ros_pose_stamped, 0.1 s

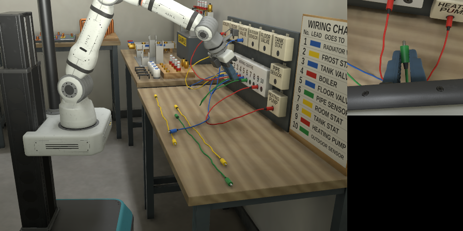R 679 -55 187, 51 24 -83, 43 -91 0, 12. Base. Camera 417 -1463 526, 2 94 -33, 100 -2 0
pose: {position: {x: 0.6788, y: -0.0546, z: 0.1867}, orientation: {x: -0.933, y: -0.208, z: -0.287, w: 0.066}}
gripper: {position: 0.0124}
base: {forward: 0.0000, left: 0.0000, turn_left: 0.000}

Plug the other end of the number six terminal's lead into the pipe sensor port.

pose: {position: {x: 0.7220, y: -0.0935, z: 0.1904}, orientation: {x: -0.943, y: -0.146, z: -0.294, w: 0.046}}
gripper: {position: 0.0004}
base: {forward: 0.0002, left: 0.0000, turn_left: 0.000}
